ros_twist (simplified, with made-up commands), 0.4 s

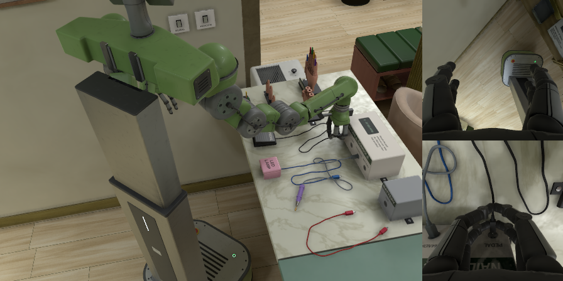R 588 -386 49, -3 3 -100, 70 72 0, 0, tips 18 -3 147, 18 7 148, -18 11 146, -18 -11 146. L 328 361 102, 0 0 -100, 0 -100 0, 126, tips 18 74 147, 18 -74 147, -18 -74 147, -18 74 147. Base. Camera -593 -778 1227, 52 49 -70, 60 -79 -11

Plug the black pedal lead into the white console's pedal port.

right_twist: {linear: {x: 0.017, y: -0.016, z: 0.003}, angular: {x: -0.01, y: 0.00, z: 0.00}}
right_gripper: {position: 0.000}
right_thumb: {thumb_x: 0.000, thumb_y: 0.000, thumb_z: 0.000}
right_index: {index_x: 0.000, index_y: 0.000, index_z: 0.000}
right_middle: {middle_x: 0.000, middle_y: 0.000, middle_z: 0.000}
right_ring: {ring_x: 0.000, ring_y: 0.000, ring_z: 0.000}
left_twist: {linear: {x: -0.001, y: 0.001, z: 0.000}, angular: {x: 0.00, y: 0.00, z: 0.00}}
left_gripper: {position: 0.126}
left_thumb: {thumb_x: 0.000, thumb_y: 0.000, thumb_z: 0.000}
left_index: {index_x: 0.000, index_y: 0.000, index_z: 0.000}
left_middle: {middle_x: 0.000, middle_y: 0.000, middle_z: 0.000}
left_ring: {ring_x: 0.000, ring_y: 0.000, ring_z: 0.000}
cmd_vel: {linear: {x: 0.000, y: 0.000}, angular: {z: 0.000}}
